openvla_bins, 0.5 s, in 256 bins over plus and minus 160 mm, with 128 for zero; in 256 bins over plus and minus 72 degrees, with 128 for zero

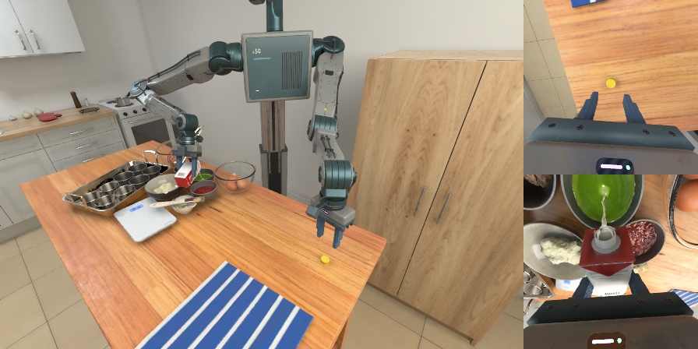R -312 -4 1001, -6 99 16, 96 10 -25, 55. L 190 181 685, 5 87 50, -61 -37 70, 46. Camera 1504, -4 -87 -50

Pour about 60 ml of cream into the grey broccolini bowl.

127 123 126 152 130 122 120 128 128 128 128 128 128 106
